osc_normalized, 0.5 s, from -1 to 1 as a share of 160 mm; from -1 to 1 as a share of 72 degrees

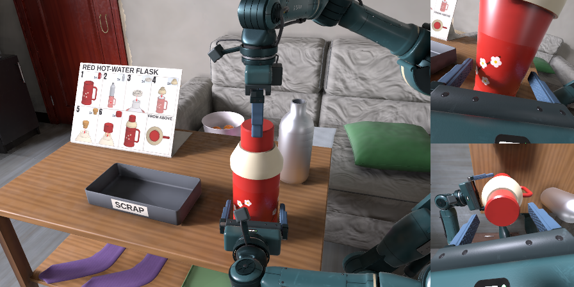R 527 -29 299, 0 0 -100, -14 -99 0, 97. L 531 3 92, -18 -98 -5, -98 18 0, 110. Base. Camera 620 603 596, -1 -88 -48, -100 3 -4

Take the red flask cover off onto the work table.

[0.000, -0.001, -0.204, -0.001, 0.001, -0.004, -0.76, -0.038, -0.192, -0.008, 0.000, 0.000, 0.000, -1.00, 0.000, 0.000, 0.000]
